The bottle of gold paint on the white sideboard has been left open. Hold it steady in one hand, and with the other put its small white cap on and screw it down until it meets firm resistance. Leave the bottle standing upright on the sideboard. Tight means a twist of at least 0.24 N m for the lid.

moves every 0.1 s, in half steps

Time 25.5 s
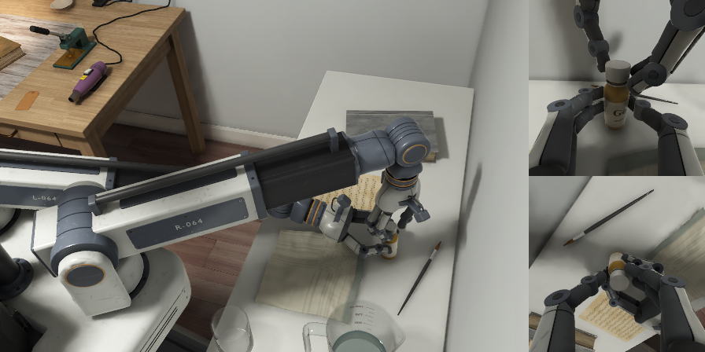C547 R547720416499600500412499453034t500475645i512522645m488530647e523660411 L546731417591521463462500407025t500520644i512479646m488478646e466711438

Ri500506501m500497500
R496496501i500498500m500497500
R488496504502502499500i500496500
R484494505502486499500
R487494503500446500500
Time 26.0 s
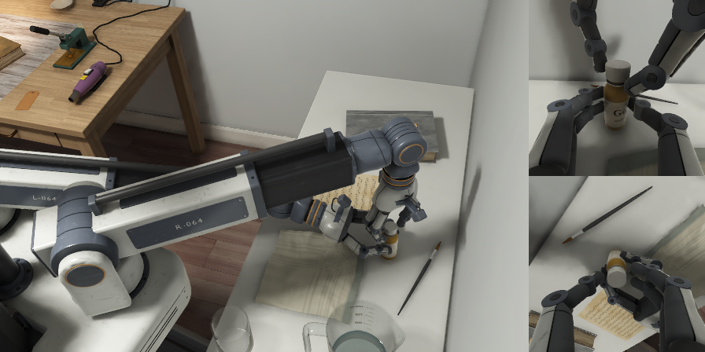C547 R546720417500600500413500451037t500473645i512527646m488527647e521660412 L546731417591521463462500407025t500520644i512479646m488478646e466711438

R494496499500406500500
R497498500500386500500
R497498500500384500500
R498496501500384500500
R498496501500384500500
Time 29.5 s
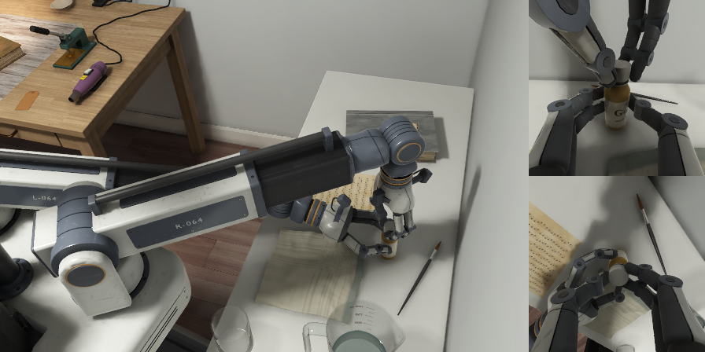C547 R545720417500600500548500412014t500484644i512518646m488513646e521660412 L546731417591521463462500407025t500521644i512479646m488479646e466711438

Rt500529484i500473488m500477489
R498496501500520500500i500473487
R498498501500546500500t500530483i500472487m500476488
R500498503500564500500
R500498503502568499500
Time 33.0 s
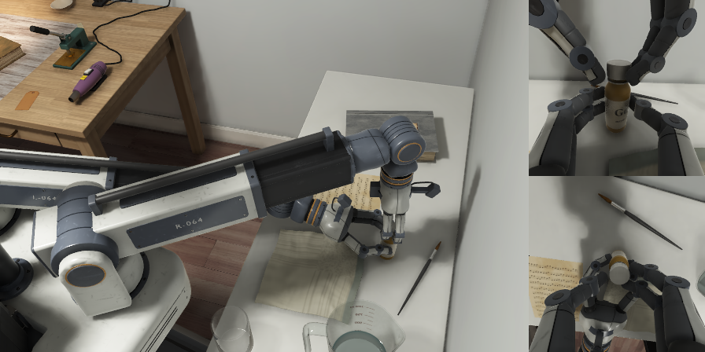C547 R545720418500600499493499400024t500478644i512526647m488513643e521660412 L546731417590521463462500407025t500522645i512480646m488480645e466711438

Rt500499501m500515503
Rt500492501i500505500m500509501 Lt500479492i500517494m500518494
R497494500t500487501i500511500m500508500 Lt500495499i500504499m500504499
R497486500500502500500m500505499 Lt500501500i500499500m500499500
R497472500m500503500 Lt500502499i500498500m500498500
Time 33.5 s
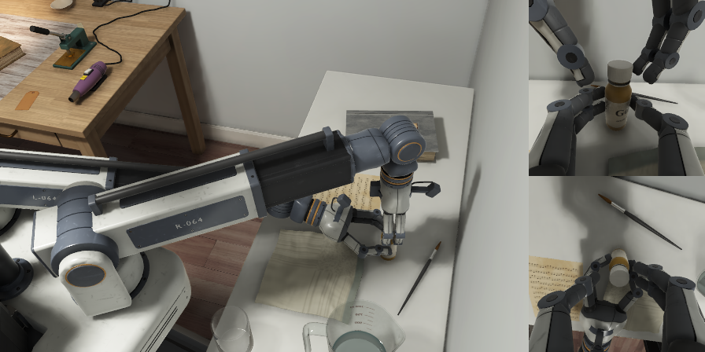C547 R545720418500600499493499400051t500466646i512533646m488535646e521660412 L546731417591521463462500407029t500524646i512479646m488478646e466711438

R495458497500500497500 L497498500t500502499i500497500m500497500
R491444489502500493500 L493496501t500504500i500495500m500495500
R483438478503500488500 L485494504t500514500i500485500m500485500
R471434464504500479500 L470490511t500514500i500486500m500486500
R463438453506500472500 L455486518t500510500m500489501
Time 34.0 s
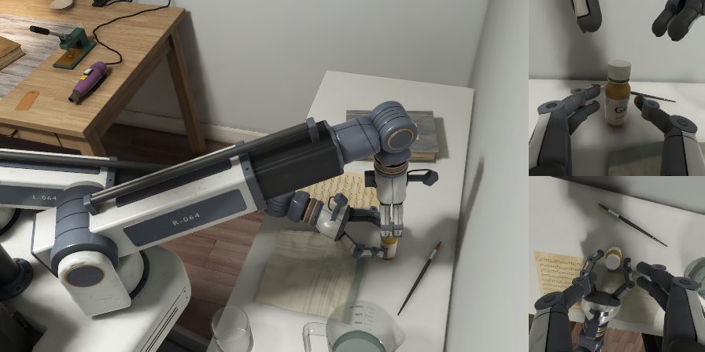C547 R543707414508600501492502400055t500463646i512535646m488536647e513650408 L543731418591521463462500407053t500536645i512466646m488466646e464710439

R459440448509500470500 L440476524i500495500
R464448452509500473500 L430468527
R473462465504500479500 L427460530
R484476480502500486500 L430460527
R493488491501500494500 L446468522
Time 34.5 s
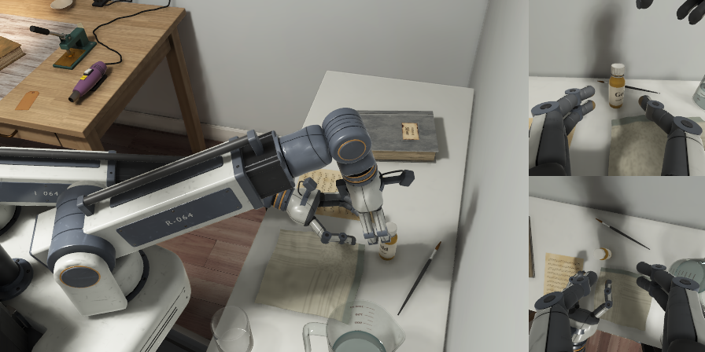C547 R536696404528596506493508401055t500463646i512535646m488536647e495644397 L527724425591521463462500407061t500540645i512462646m488461647e448704444

L466480514
L484490505
hold
L498496501
hold
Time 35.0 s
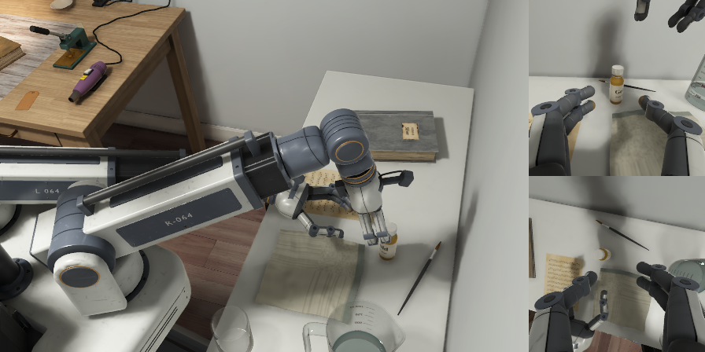C547 R536696404528596506493509401055t500463646i512535646m488536647e494644397 L523721427591521463462500407061t500540645i512462646m488461647e443701445

hold
hold
hold
hold
hold
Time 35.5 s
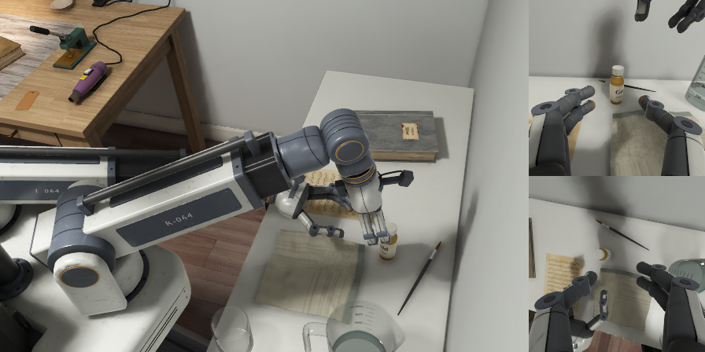C547 R536696404528596506493509401055t500463646i512535646m488536647e494644397 L523721427591521463462500407061t500540645i512462646m488461647e443701445

hold
hold
hold
hold
hold
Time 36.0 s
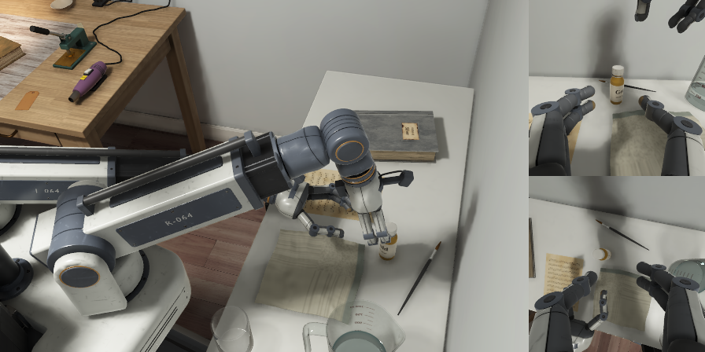C547 R536696404528596506493509401055t500463646i512535646m488536647e494644397 L523721427591521463462500407061t500540645i512462646m488461647e443701445

hold
hold
hold
hold
hold
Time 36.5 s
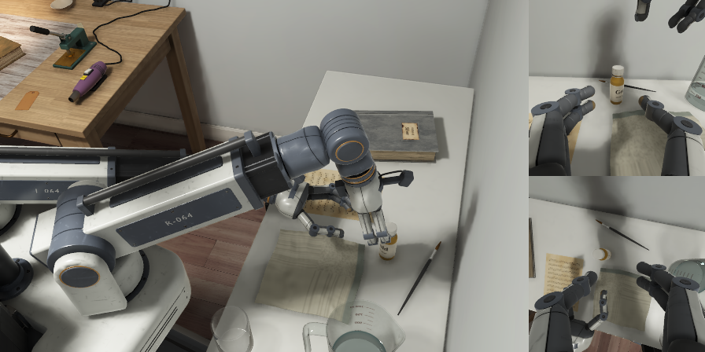C547 R536696404528596506493509401055t500463646i512535646m488536647e494644397 L523721427591521463462500407061t500540645i512462646m488461647e443701445

done
